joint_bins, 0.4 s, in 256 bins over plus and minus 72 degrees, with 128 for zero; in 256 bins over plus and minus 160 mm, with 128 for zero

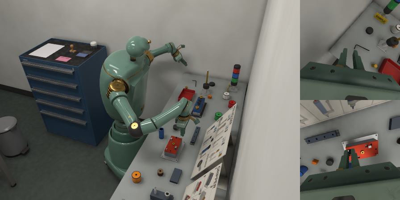R joints 82 45 -58 97 131 -139 -79, 538 -267 120, 0 1 -100, -3 -100 -1, 8. L joints 145 133 -110 140 91 -102 -118, 341 528 150, 59 27 -76, 42 -91 1, 19. Torso joints 232. Base. Camera 789 -1327 1157, -32 74 -59, 93 37 -4

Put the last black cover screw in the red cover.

114 153 140 141 126 135 109 0 128 128 128 128 128 128 128 43 128 128 128 128
